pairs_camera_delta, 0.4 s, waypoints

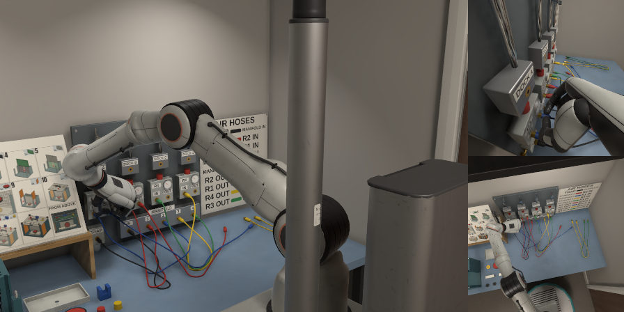R -399 187 1535, -34 73 59, 85 -3 52, 0, tips 22 53 155, 26 79 157, 9 64 89, -14 61 80, -31 59 72. Base. Camera 689, -1 -97 -25

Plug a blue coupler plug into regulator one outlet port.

position x=-4 y=-3 z=+4 rotation rx=+0.2 ry=-0.2 rz=+0.2 thumb thumb_x=+5 thumb_y=+19 thumb_z=-10 index index_x=+4 index_y=-20 index_z=-12 middle middle_x=+0 middle_y=+0 middle_z=+0 ring ring_x=-1 ring_y=+1 ring_z=+0 little little_x=+1 little_y=+0 little_z=+0 | base forward=+0 left=+0 turn_left=+0.0
